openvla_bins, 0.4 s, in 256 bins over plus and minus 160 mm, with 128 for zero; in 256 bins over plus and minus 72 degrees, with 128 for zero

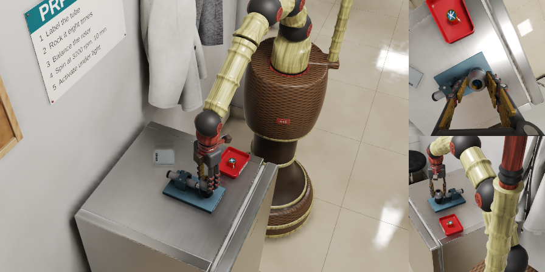R 8 157 1607, -1 71 71, 61 57 -55, 50. Base. Camera 1336, 2 -71 -70

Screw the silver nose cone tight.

128 128 129 128 160 160 78 128 128 128
